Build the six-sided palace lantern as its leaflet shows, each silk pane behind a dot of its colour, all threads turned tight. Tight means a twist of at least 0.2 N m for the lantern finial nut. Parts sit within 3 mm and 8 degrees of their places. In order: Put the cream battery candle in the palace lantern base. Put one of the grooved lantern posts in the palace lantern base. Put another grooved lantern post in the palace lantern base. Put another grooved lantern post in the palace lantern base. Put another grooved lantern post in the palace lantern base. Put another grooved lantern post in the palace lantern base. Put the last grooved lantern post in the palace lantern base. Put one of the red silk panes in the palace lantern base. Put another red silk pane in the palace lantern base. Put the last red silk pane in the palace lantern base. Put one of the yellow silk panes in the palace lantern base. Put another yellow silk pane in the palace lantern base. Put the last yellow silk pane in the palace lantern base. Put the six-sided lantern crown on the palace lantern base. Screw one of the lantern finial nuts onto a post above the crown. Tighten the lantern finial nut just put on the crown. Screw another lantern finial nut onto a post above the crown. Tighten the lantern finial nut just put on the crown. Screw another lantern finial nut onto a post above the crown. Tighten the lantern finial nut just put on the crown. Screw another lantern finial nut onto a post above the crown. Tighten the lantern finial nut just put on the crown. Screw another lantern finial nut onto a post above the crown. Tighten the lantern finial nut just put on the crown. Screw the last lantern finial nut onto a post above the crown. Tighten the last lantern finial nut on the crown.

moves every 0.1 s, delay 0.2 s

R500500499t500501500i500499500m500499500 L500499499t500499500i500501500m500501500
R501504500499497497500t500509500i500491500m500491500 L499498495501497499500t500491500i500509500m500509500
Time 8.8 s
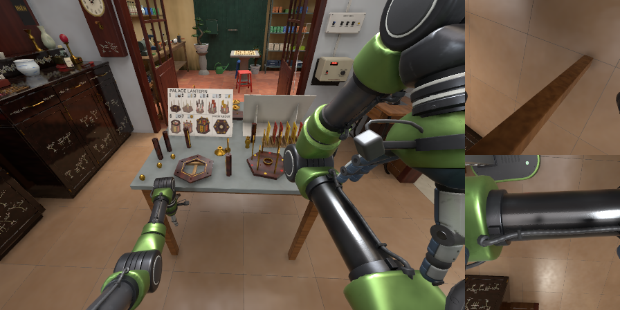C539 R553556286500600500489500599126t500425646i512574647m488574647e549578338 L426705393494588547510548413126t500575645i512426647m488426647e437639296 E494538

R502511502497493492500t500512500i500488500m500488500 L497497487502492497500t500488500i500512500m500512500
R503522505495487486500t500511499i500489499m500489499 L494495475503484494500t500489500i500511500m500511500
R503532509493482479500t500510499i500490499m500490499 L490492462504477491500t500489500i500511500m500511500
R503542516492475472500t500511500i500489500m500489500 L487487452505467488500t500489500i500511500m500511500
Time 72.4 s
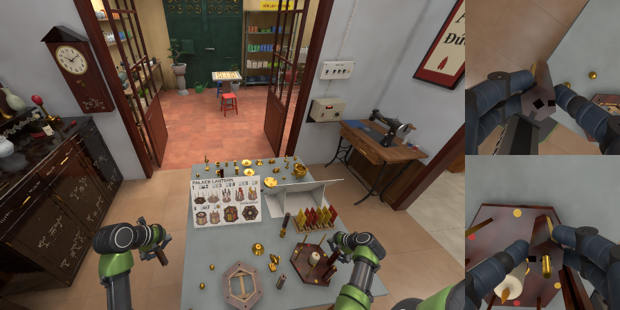C538 R625726347513599506552498415022t500480645i512517646m488522647e570661264 L431672327489598514581500559017t500516646i512484646m488480646e442664239 E494538

Ri500507500
hold
hold
R500498499t500499500
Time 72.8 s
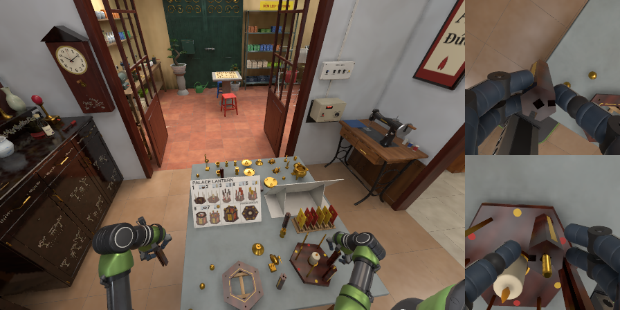C538 R625726347513599506552498415039t500472645i512528646m488528647e570661264 L431672327489598514581500559017t500516646i512484646m488480646e442664239 E494538

R500496499
R500487499
R500477499
R499462499
R499450499
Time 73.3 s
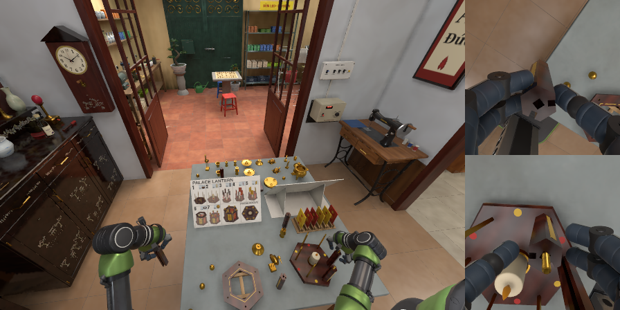C538 R625723347513599506552498415040t500471645i512528646m488528647e570661264 L431672327489598514581500559017t500516646i512484646m488480646e442664239 E494538

R499439499
R500432499
R500430499
R500432499
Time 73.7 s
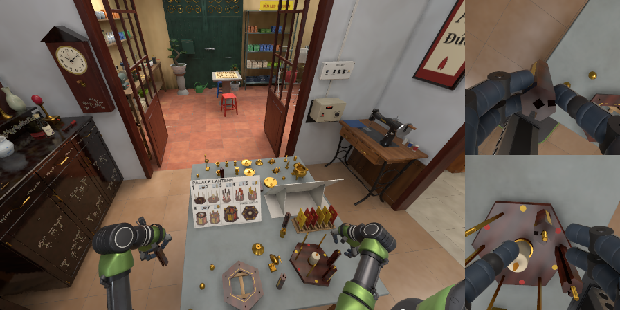C538 R625707347513599506552498415040t500471645i512528646m488528647e570661264 L431672327489598514581500559017t500516646i512484646m488480646e442664239 E494538

R499445498
R499459499
R499477498
R500489499
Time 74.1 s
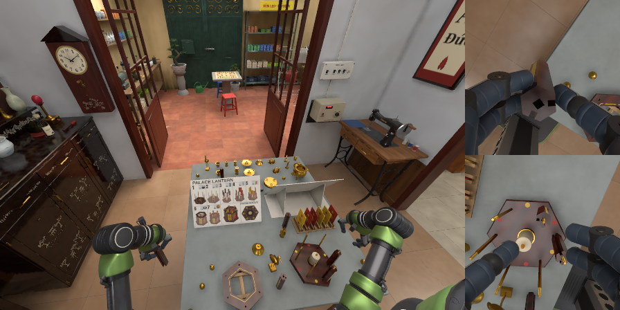C538 R625685347514599506552498415040t500471645i512528646m488528647e573660267 L431672327489598514581500559017t500516646i512484646m488480646e442664239 E494538

hold
hold
hold
hold
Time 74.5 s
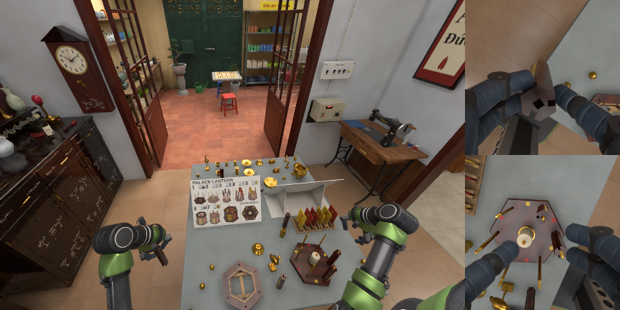C538 R625681347513599506552498415040t500471645i512528646m488528647e575659269 L431672327489598514581500559017t500516646i512484646m488480646e442664239 E494538

B500505499
B500514497
B499524494
B499533492
L494500497500499499500 B499542490
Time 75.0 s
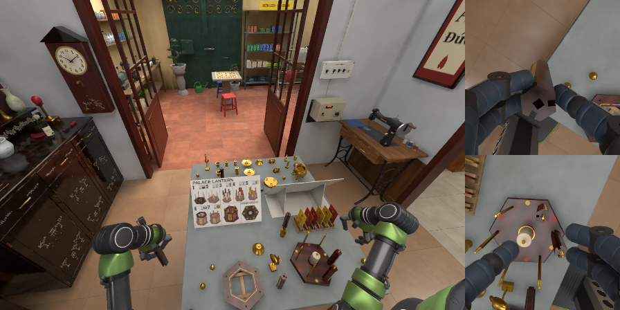C539 R624681347513599506552498415040t500471645i512528646m488528647e573659269 L430672327489598514581501559017t500516646i512484646m488480646e440664238 E494538

B500550488
B499556486
B499561485
B499565484
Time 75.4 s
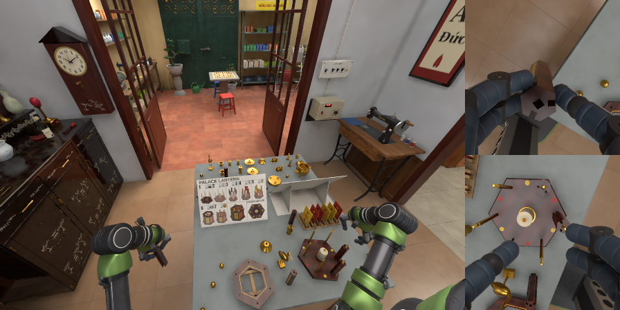C538 R624681347513599506552498415040t500471645i512528646m488528647e573659269 L430672327489598514580500560017t500516646i512484646m488480646e441664239 E494538

B500567483
B499569483
B499569483
L499500499 B499567484
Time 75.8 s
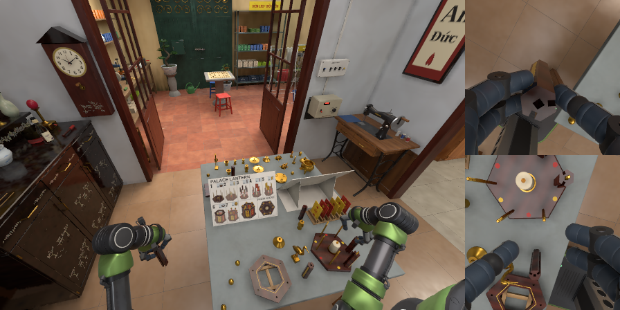C538 R625681347513599506552498415040t500471645i512528646m488528647e571659268 L431672327489598514580500560017t500516646i512484646m488480646e438664239 E494538

B500563484
B499559485
B499553487
B499546489
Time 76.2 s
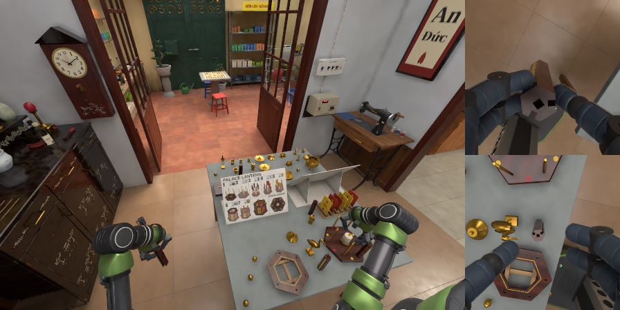C538 R626680347513599506552498415040t500471645i512528646m488528647e576659269 L432672327490598514580500560017t500516646i512484646m488480646e443664239 E494538

B500538491
B500529493
B499519495
B499509497
